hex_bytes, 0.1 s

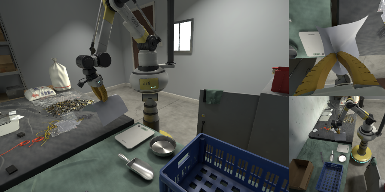R -274 314 825, 17 95 25, -81 -1 58, 1. Camera 565, -2 34 94, 100 6 0

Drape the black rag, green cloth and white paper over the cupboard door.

8286F17957DE7FD778F4B
